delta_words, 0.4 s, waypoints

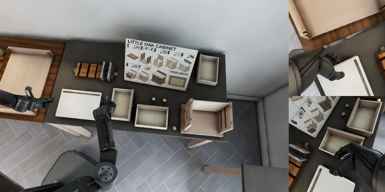R -214 1078 343, -53 61 59, 75 66 0, 32, tips 12 17 105, 20 61 106, 5 62 105, -9 34 56, -18 33 50. L -547 1119 371, 77 54 34, 59 -80 -7, 32, tips 13 -17 105, 20 -62 105, 6 -62 105, -8 -34 55, -18 -33 50. Base. Camera 2087, 1 94 33, 100 -1 0

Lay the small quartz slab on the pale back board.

R left 51 down 41 near 3 tipnear 7 ccw 2 tipleft 12 close 1t500500500r500500500l500500500 L right 0 tipaway 0 open 1t500500500i500500500m500500500r500500500l500500500
